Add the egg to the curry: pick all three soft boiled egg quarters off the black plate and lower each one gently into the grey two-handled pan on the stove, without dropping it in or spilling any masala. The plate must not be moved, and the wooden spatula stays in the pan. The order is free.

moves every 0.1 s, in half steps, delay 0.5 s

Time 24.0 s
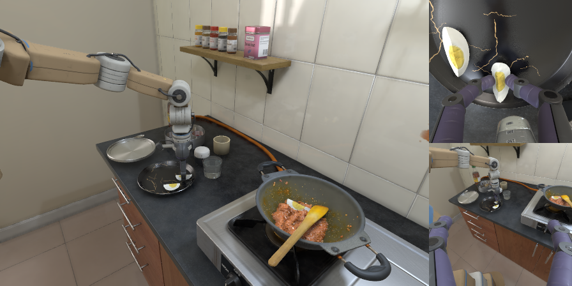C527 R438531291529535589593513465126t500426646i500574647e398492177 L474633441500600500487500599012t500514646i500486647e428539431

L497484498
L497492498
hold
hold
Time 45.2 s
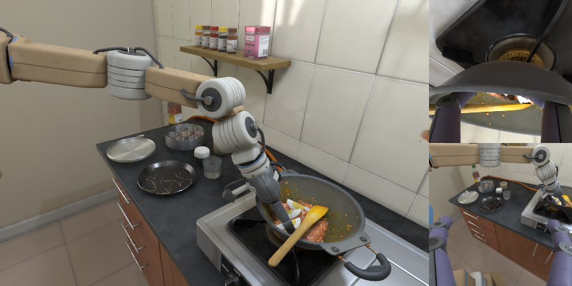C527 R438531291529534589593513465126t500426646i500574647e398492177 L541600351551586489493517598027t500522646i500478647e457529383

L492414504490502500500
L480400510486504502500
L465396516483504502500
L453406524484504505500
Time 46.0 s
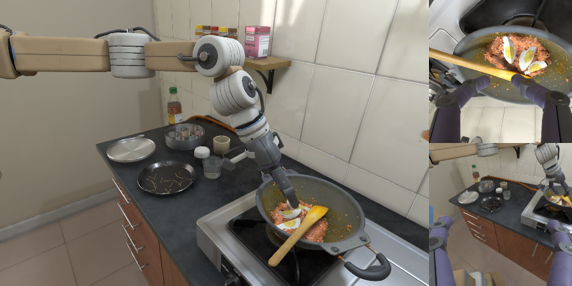C527 R438531291529534589593513465126t500426646i500574647e398492177 L537577352550584480495526596028t500523646i500478647e456519394

L494496501501498498500
hold
hold
hold
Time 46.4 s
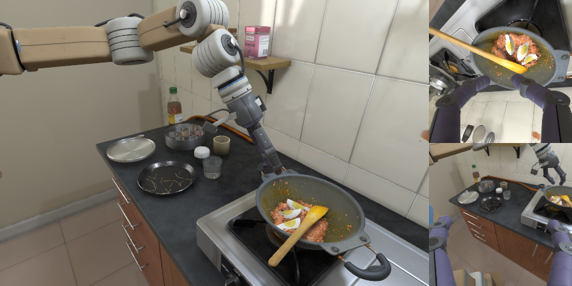C527 R438531291529535589593513465126t500426646i500574647e399492177 L529565356550583476497530595028t500523646i500478647e452516404

hold
L497496498
hold
L497498498
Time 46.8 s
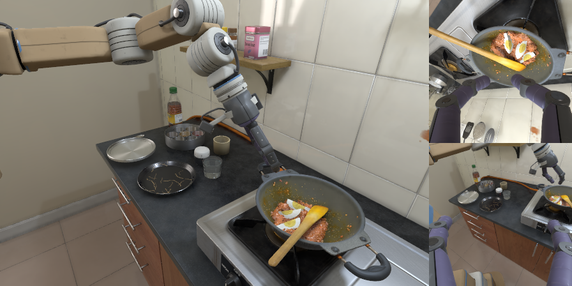C527 R438531291529535589593513465126t500426646i500574647e399492177 L529565356551583477496529596028t500523646i500478647e452516405

hold
hold
hold
hold
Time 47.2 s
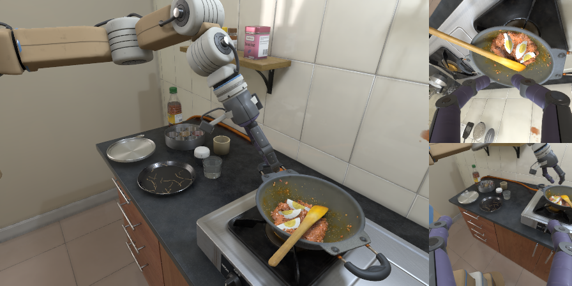C527 R438531291529535589593513465126t500426646i500574647e399492177 L529565356551583477496529596028t500523646i500478647e452516404

L497496500
hold
hold
hold
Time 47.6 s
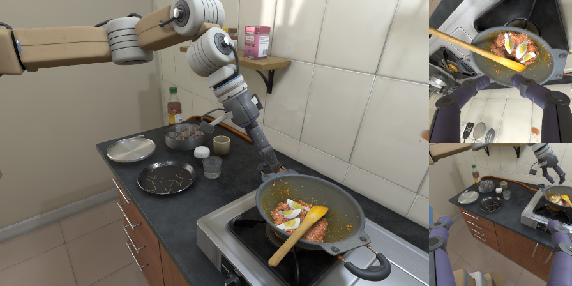C527 R438531291529535589593513465126t500426646i500574647e399492177 L529565356551583477496529596028t500523646i500478647e452516404

hold
hold
hold
hold
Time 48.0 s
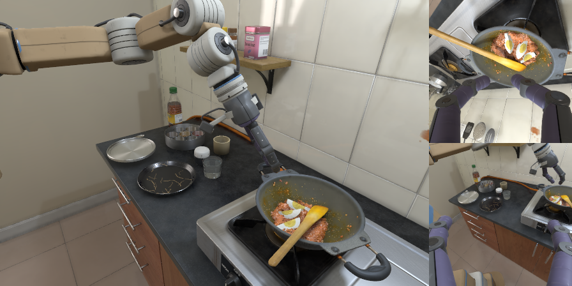C527 R438531291529535589593513465126t500426646i500574647e399492177 L529565356551583477496529596028t500523646i500478647e452516404

hold
hold
hold
hold
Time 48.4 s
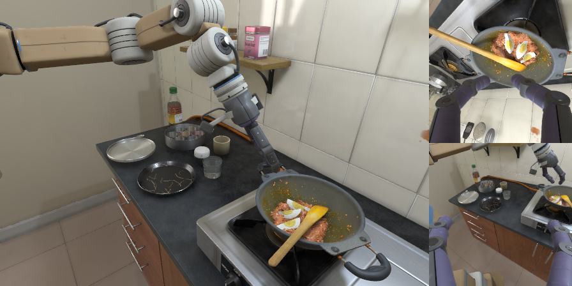C527 R438531291529535589593513465126t500426646i500574647e399492177 L529565356551583477496529596028t500523646i500478647e452516404

hold
hold
hold
hold
